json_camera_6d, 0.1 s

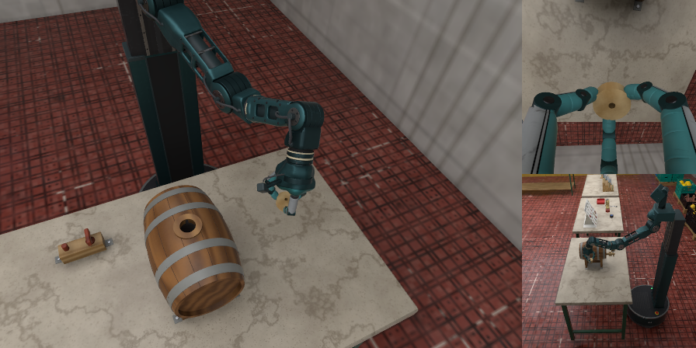R 66 69 922, -13 58 81, -1 -81 58, 38, tips 0 -24 151, 26 15 152, -24 14 151. Base. Camera 1015, 6 -64 -76
{"arm": {"position": [0.066, 0.069, 0.922], "rotation": [-0.992, -0.069, -0.105, -0.005, -0.812, 0.583], "gripper": 0.038, "thumb": [0.000, -0.024, 0.151], "index": [0.026, 0.015, 0.152], "middle": [-0.024, 0.014, 0.151]}, "base": [0.000, 0.000, 0.000]}

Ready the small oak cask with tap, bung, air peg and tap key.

{"arm": {"position": [0.033, 0.071, 0.888], "rotation": [-0.983, -0.183, -0.009, 0.142, -0.794, 0.591], "gripper": 0.023, "thumb": [0.001, 0.006, 0.134], "index": [-0.016, -0.009, 0.119], "middle": [0.016, -0.003, 0.126]}, "base": [0.000, 0.000, 0.000]}
